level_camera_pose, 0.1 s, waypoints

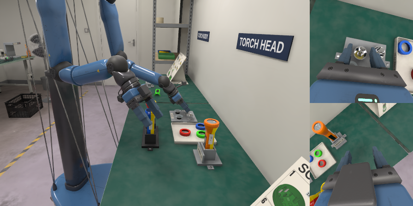R 1 292 612, 58 74 -33, -50 0 -87, 66. L 208 460 1129, 67 74 3, 4 0 -100, 53. Base. Camera 511, 1 36 93, 100 -2 0
R500573403558574467450500413066 L552615532567574503504500400053 B500500500

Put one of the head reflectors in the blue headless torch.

L552616532567574503504500400053 B499499500
